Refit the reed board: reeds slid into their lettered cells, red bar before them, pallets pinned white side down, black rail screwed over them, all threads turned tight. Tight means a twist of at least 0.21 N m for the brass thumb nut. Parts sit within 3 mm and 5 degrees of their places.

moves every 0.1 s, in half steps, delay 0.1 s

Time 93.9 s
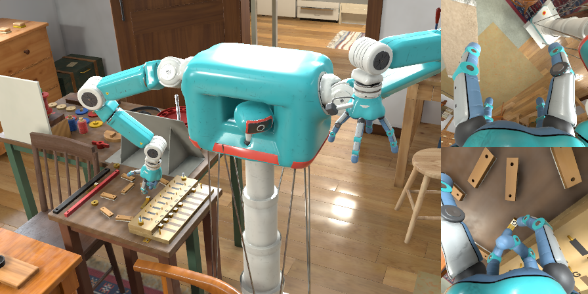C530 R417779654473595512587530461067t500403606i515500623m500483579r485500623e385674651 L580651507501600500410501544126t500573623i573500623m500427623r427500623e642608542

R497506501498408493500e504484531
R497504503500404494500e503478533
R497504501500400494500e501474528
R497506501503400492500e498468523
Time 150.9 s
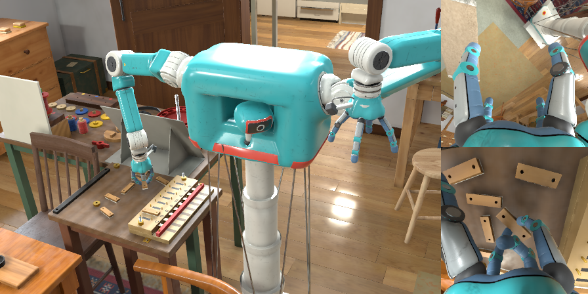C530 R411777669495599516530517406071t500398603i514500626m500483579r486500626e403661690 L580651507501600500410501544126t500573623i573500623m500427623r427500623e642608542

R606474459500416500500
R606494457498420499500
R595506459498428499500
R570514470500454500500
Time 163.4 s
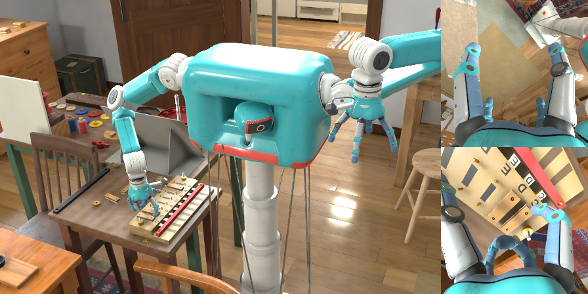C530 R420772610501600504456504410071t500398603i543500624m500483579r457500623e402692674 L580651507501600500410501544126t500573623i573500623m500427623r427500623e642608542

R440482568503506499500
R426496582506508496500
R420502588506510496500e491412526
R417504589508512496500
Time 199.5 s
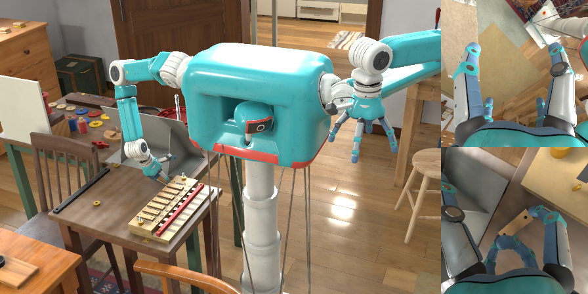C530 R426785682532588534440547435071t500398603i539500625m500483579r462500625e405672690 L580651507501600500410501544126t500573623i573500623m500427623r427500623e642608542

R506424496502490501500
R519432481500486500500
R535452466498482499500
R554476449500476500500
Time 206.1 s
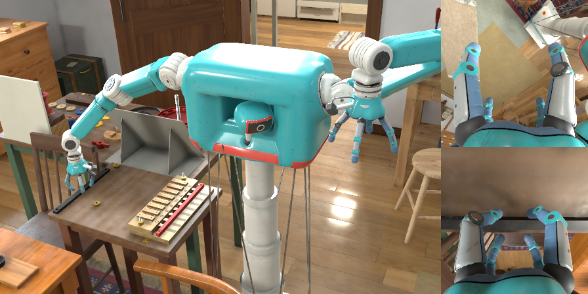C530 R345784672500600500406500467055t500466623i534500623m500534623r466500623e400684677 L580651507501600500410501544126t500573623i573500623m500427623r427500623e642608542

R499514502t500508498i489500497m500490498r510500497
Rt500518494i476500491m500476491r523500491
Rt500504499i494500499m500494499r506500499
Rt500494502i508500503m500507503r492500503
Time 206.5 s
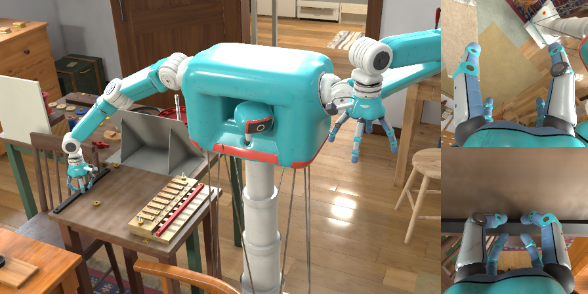C530 R346787673500600500406500467032t500477620i522500620m500522620r479500620e400687675 L580651507501600500410501544126t500573623i573500623m500427623r427500623e642608542

Rt500489503i513500503m500513503r486500504
R498502499500502500500t500490502i514500502m500514502r486500502
Rt500495501i507500501m500507501r493500501
Rt500499500i502500500m500502500r498500500
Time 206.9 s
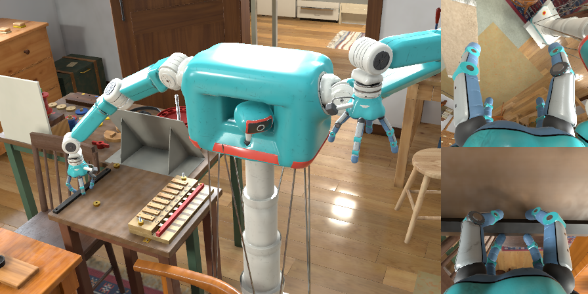C530 R345787672500600500405500468055t500466623i534500623m500534623r466500623e400687675 L580651507501600500410501544126t500573623i573500623m500427623r427500623e642608542

Ri499500500m500499500r501500500
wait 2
Rt500505500i494500500m500494500r506500500
hold
Rt500505500i494500500m500494500r506500500
Rt500505500i494500500m500494500r506500500
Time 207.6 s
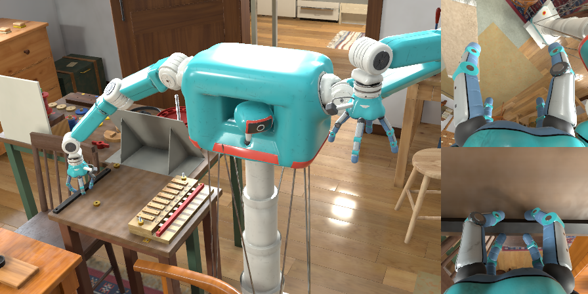C530 R345786672500600500405500468047t500470623i530500623m500530624r470500624e400687675 L580651507501600500410501544126t500573623i573500623m500427623r427500623e642608542

Rt500505500i494500500m500494500r506500500
Rt500505500i494500500m500494500r506500500
Rt500505500i494500500m500494500r506500500
Rt500506500i494500500m500494500r506500500
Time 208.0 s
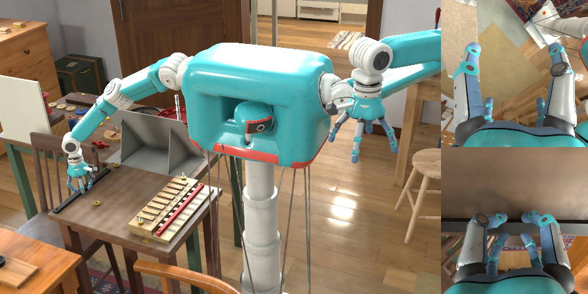C530 R345786672500600500405500468036t500475623i525500624m500525624r475500624e400687675 L580651507501600500410501544126t500573623i573500623m500427623r427500623e642608542

Rt500502499i497500499m500497499r503500499
R499504502t500513494i480500490m500480490r520500490
Rt500524485i466500476m500465476r534500476
Rt500531478i459500465m500458465r541500465
Rt500529480i460500467m500460467r540500467
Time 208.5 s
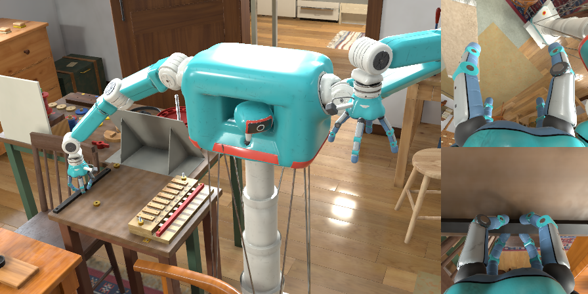C530 R345787673500600500405500468028t500479622i521500622m500521623r480500622e400687675 L580651507501600500410501544126t500573623i573500623m500427623r427500623e642608542

hold
hold
R502478501t500528482
R507454498
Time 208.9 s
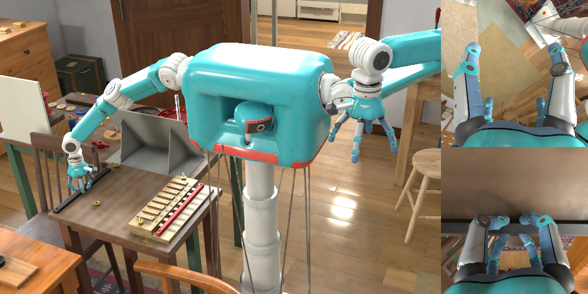C530 R346786672500600500405500468028t500480622i521500622m500521623r480500622e400687675 L580651507501600500410501544126t500573623i573500623m500427623r427500623e642608542

R525438490499500502500
R545434480e494384547
R567446473500500500500
R580464465
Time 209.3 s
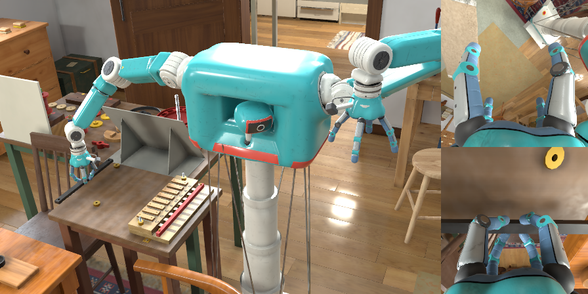C530 R351774671499600500405499468028t500480622i521500622m500521623r480500622e400670684 L580651507501600500410501544126t500573623i573500623m500427623r427500623e642608542

R586482461
R590492462
R592498463
R590498462
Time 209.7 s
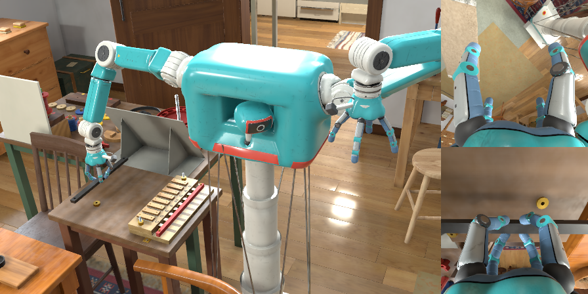C530 R372768662499600500405499467028t500480622i521500622m500521623r480500622e397653685 L580651507501600500410501544126t500573623i573500623m500427623r427500623e642608542

R591498460
R592498463501500498500
R589498464
R587498463
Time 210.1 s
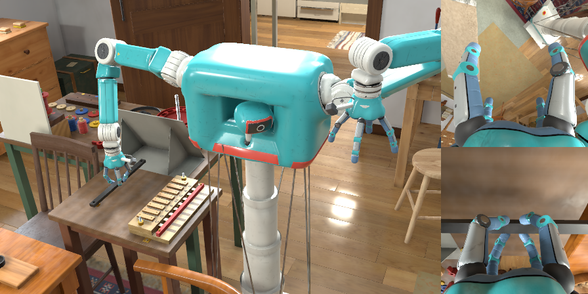C530 R392767654500600500406500467028t500480622i521500622m500521623r480500622e398650685 L580651507501600500410501544126t500573623i573500623m500427623r427500623e642608542

R587496463
R585496462
R588498461
R590500462
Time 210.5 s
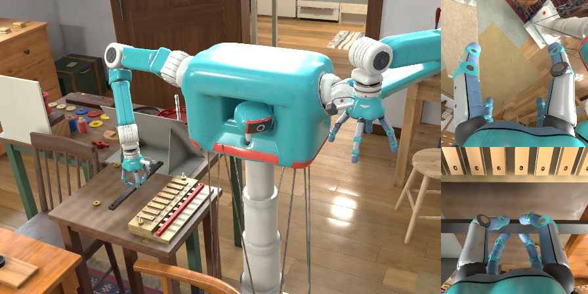C530 R408766647500600500406500467028t500480622i521500622m500521623r480500622e403657691 L580651507501600500410501544126t500573623i573500623m500427623r427500623e642608542

R587502463
R583504464
R563508471
R542512483498498499500
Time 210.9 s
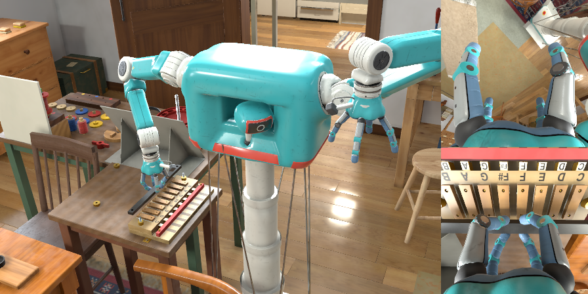C530 R429766638500600500405500467028t500480622i521500622m500521623r480500622e412673696 L580651507501600500410501544126t500573623i573500623m500427623r427500623e642608542

R522510493
hold
hold
hold
R501504498502500501500
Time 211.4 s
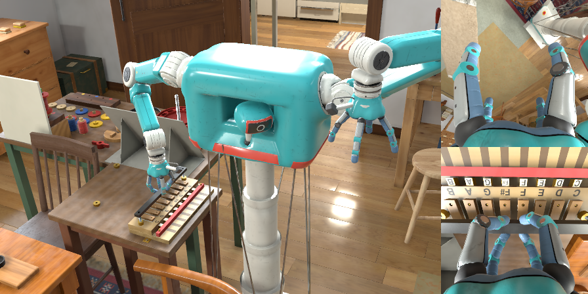C530 R433768636500600499406500467028t500480622i521500622m500521623r480500622e415678696 L580651507501600500410501544126t500573623i573500623m500427623r427500623e642608542

R501506496501500503500
R501508496501500503500
R501512498
R500514500
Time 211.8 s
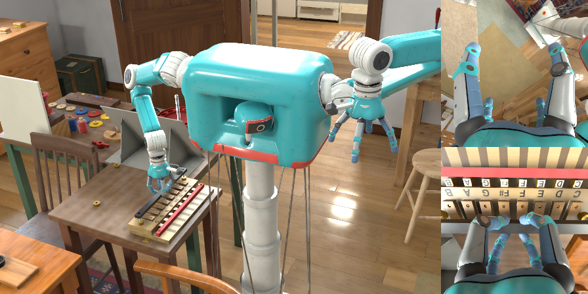C530 R433769636499600500406499467028t500480622i521500622m500521623r480500622e416680696 L580651507501600500410501544126t500573623i573500623m500427623r427500623e642608542

R500512500
R500512500
R500514500t500527483i460501468m500459466r540501467
R500514500i460501468r540501467
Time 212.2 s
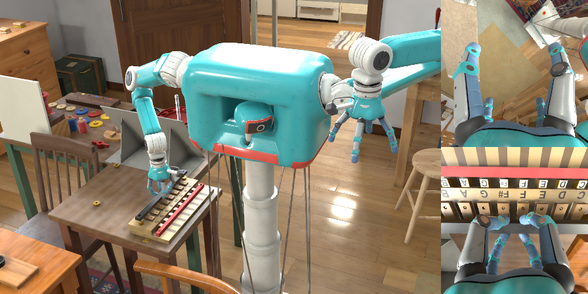C530 R433771636498600500406499467028t500480622i521500622m500521623r480500622e417682696 L580651507501600500410501544126t500573623i573500623m500427623r427500623e642608542

R500512500i460501468r540501467
R500512500i460501468r540501467
R500514500i460501468r540501467
R500510500i460501468r540501467
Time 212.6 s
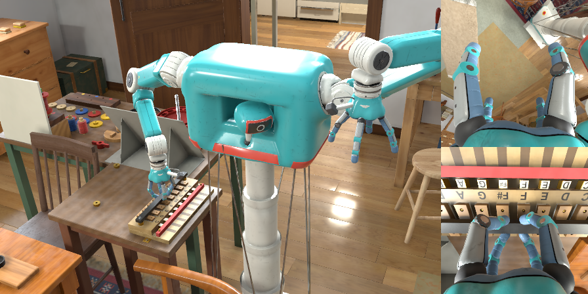C530 R433774636499600500406499467028t500480622i521500622m500521623r480500622e417684696 L580651507501600500410501544126t500573623i573500623m500427623r427500623e642608542

R500506500i460502468r540501467
Ri460502468r540502467
Ri460502468r540502467
Ri460502467r540502467
Rt500515493i476501487m500476487r524501487
Rt500499500i499500500m500499500r501500500
Rt500499500i501500500m500501500r499500500
Rt500498500i503500500m500503500r497500500
Rt500497500i503500500m500503500r497500500
Rt500495500i506500500m500506500r494500500
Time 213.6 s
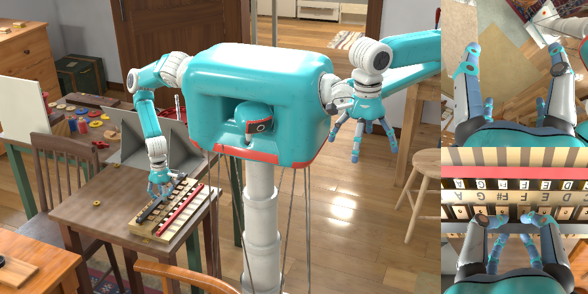C530 R433774636499600500406499467034t500477622i523500623m500524623r477500623e418684695 L580651507501600500410501544126t500573623i573500623m500427623r427500623e642608542

Rt500493500i507500500m500506500r493500500
Ri505500500r495500500
Rt500498501i502500500m500502500r498500500
hold
hold
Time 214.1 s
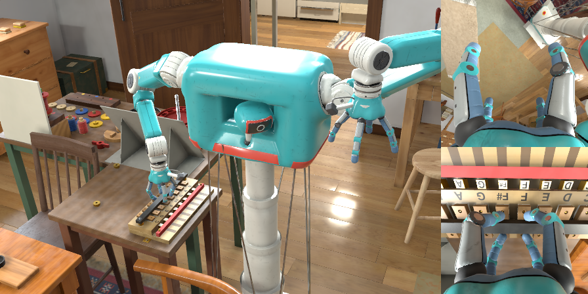C530 R433774636499600500406499467046t500470623i529500623m500530623r471500623e418684695 L580651507501600500410501544126t500573623i573500623m500427623r427500623e642608542

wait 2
R496480501
R489460502
R468458506500502500500
R444466508500506500500
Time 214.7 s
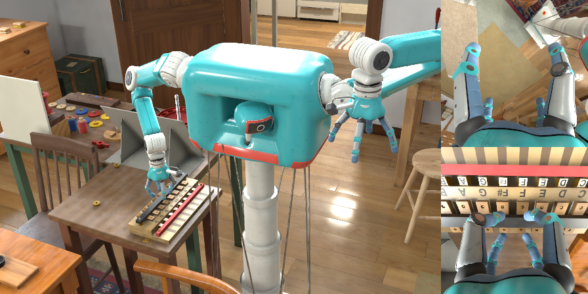C530 R432770636499600500406499466046t500470623i529500623m500530623r471500623e416681696 L580651507501600500410501544126t500573623i573500623m500427623r427500623e642608542

R418480511500516500500
R397496514500528500500e459432483
R386502517500536500500
R383502518500542500500
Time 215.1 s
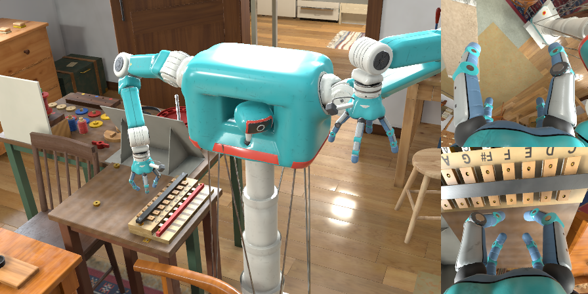C530 R419765638499600500403499475046t500470623i529500623m500530623r471500623e408667694 L580651507501600500410501544126t500573623i573500623m500427623r427500623e642608542

R383502518500542500500
R384502516500542500500
R384502516500542500500
R388504516498542499500
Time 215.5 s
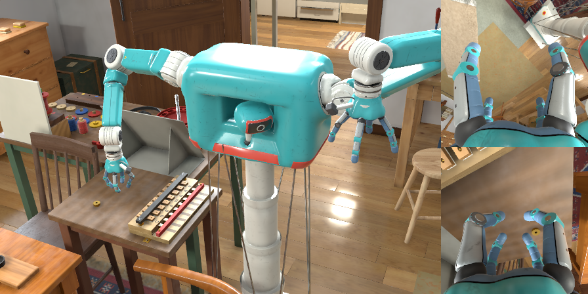C530 R390764642499600501400499509046t500470623i529500623m500530623r471500623e403660690 L580651507501600500410501544126t500573623i573500623m500427623r427500623e642608542

R404514515498538499500
R421528512500532500500
R450552510500524500500
R475570504499516502500
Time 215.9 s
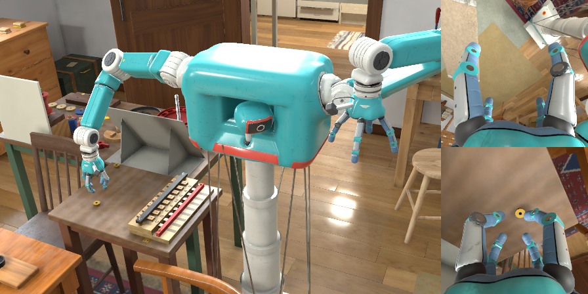C530 R369767645500600500407500537046t500470623i529500623m500530623r471500623e401665687 L580651507501600500410501544126t500573623i573500623m500427623r427500623e642608542

R493566502
R498548499
R500526500
R500510500
